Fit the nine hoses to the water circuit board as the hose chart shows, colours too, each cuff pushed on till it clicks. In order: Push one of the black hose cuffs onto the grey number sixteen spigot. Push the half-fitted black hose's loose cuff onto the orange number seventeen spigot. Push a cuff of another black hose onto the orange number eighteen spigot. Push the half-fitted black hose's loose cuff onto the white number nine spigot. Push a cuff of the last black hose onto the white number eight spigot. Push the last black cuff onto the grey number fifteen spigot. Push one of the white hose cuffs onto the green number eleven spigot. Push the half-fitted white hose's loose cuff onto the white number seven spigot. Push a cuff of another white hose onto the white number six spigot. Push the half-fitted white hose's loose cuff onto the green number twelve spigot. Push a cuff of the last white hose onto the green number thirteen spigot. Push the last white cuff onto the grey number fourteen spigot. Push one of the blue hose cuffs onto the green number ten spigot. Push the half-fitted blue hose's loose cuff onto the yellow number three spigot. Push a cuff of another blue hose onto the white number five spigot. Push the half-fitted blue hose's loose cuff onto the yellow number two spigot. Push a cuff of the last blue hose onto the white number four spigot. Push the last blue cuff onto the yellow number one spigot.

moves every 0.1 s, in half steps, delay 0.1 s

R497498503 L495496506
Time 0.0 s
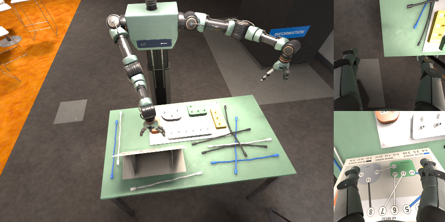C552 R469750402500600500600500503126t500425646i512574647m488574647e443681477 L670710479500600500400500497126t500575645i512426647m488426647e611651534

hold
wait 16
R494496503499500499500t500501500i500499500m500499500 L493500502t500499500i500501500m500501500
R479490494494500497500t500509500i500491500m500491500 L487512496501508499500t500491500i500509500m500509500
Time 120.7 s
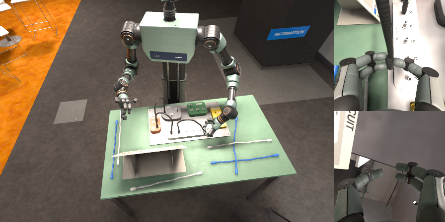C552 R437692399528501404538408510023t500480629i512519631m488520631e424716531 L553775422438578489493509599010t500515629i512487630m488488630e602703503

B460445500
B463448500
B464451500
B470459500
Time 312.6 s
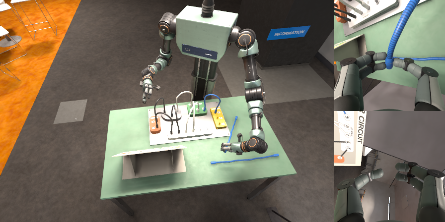C552 R464692424500501400540408499023t500480629i512519631m488520631e489716554 L580760380452581534585552496010t500514629i512488630m488487631e623701438

L457478555536492511500
L460486558536492508500
L460490561537490507500
L462494565537488504500
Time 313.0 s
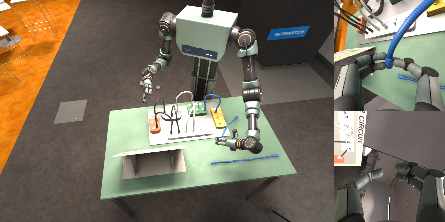C552 R464692424500501400540408499023t500480629i512519631m488520631e489716554 L571756391444566550581557516010t500514629i512488630m488487631e620702439

L460498567537488501500
L463502569538488497500
L463506569537488496500
L465512571535488492500
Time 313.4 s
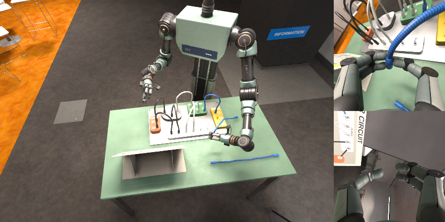C552 R464692424500501400540408499023t500480629i512519631m488520631e489716554 L563756405439552560579549537010t500514629i512488630m488487631e618706444

L466516572535488489500
L469520572533486487500
L473522568531484485500
L473528565529482480500
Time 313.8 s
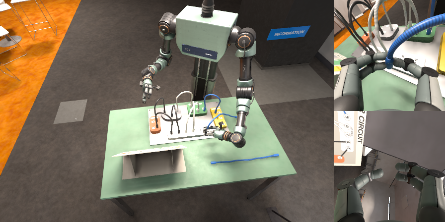C552 R464692424500501400540408499023t500480629i512519631m488520631e489716554 L557760419437542565578532554010t500514629i512488630m488487631e616711453

L477530558525482479500
L479532549520482478500
L485530537515484478500
L488524525511488483500
